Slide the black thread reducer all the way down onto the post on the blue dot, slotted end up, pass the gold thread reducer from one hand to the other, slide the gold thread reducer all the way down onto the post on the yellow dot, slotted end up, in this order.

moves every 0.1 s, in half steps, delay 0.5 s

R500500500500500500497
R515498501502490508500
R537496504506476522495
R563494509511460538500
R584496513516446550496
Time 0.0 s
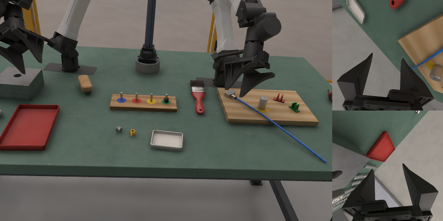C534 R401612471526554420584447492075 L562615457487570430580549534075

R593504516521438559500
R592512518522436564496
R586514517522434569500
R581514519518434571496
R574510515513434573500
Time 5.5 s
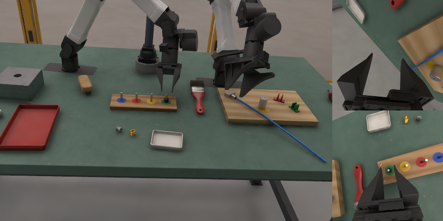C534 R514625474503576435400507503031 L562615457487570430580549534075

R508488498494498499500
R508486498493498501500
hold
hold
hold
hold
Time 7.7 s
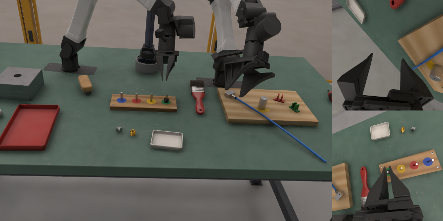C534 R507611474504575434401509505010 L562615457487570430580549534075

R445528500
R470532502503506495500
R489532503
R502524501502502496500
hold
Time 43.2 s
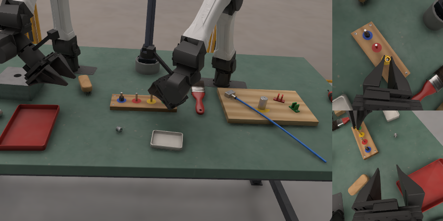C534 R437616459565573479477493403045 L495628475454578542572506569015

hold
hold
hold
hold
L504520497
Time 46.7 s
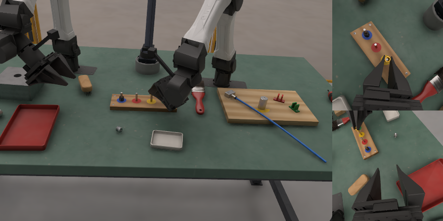C534 R437616459565573479477493403045 L495629475453577543572506569015

L500522496
L500526496
L500528496
hold
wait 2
L503512495
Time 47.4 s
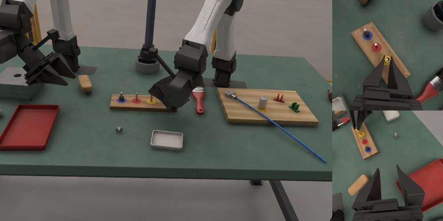C534 R437616459565573479477493403045 L495630475451576543572507570015

L505498496
L507488495
L509480496
L509478496496502495500
L508482498
L507496499
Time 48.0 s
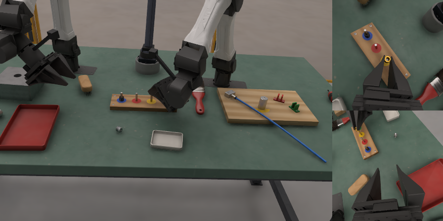C534 R437616459565573479477493403045 L495630475450575544571506570015

L504510500499502497500
L504514500
hold
hold
hold
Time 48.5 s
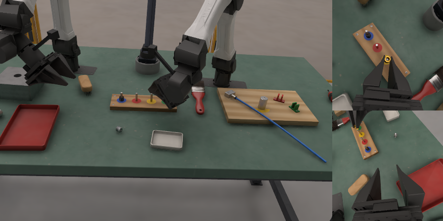C534 R437616459565573479477493403045 L495627474452577541572508569015

hold
L502508496
L504512497
L504516497
L503518499
L501518498
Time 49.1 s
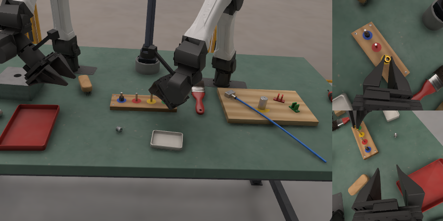C534 R437616459565573479477493403045 L496628474453578542572507569015

L502518496
L503522495
L503524495
hold
L504524493
hold
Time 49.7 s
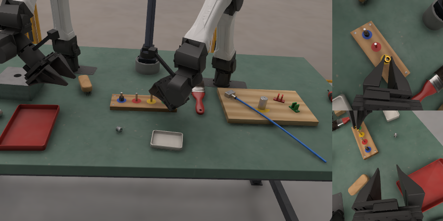C534 R437616459565573479477493403045 L496629475452577542572506569015

hold
L506502497
L504486500495502493500
L504476500
L504470500
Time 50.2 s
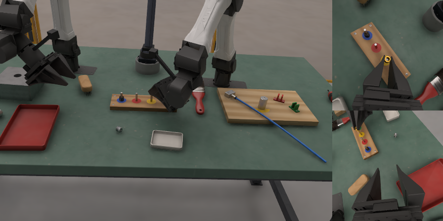C534 R437616459565573479477493403045 L495630475451575544572507569015

L505478498
hold
L505502498
L504514497
L504516497499500497500
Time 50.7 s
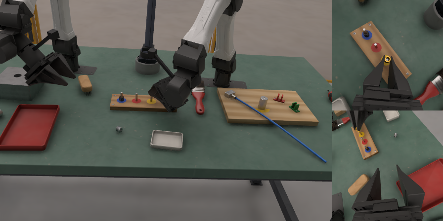C534 R437616459565573479477493403045 L495629475453578542573508568015

hold
L502508496498500499500
hold
hold
L498504499500498500500
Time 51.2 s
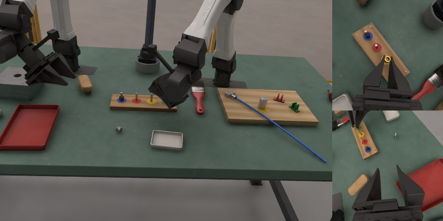C534 R437616459565573479477493403045 L496627474454578542573507568015

L496506500501498498500
L495506502
L494506499
L496508500
L496512498
L498514499500498500500
L499516497500498500500
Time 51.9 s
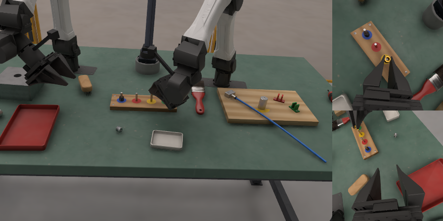C534 R437616459565573479477493403045 L496629475454578542573506568015

L499518497
L500518496
hold
hold
hold
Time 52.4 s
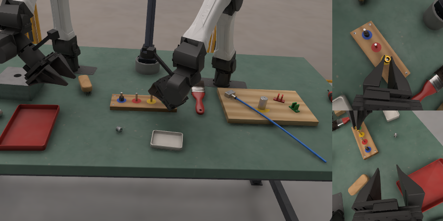C534 R437616459565573479477493403045 L495629475454578542573506569015

L499506497
hold
L505508496
L508510493497500496500
L512510491497502496500
